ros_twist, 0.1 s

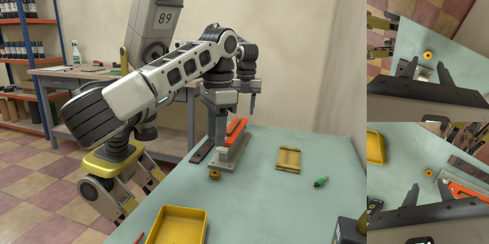R 358 -249 969, 0 0 -100, -54 84 0, 47. L 383 125 924, 0 0 -100, 100 9 0, 49. Base. Camera 466 -777 1197, -32 89 -34, 94 33 -1

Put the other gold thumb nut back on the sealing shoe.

right_twist: {linear: {x: 0.002, y: 0.008, z: -0.149}, angular: {x: 0.00, y: 0.00, z: 0.00}}
right_gripper: {position: 0.047}
left_twist: {linear: {x: -0.002, y: 0.001, z: -0.036}, angular: {x: 0.00, y: 0.00, z: 0.00}}
left_gripper: {position: 0.050}
cmd_vel: {linear: {x: 0.000, y: 0.000}, angular: {z: 0.00}}
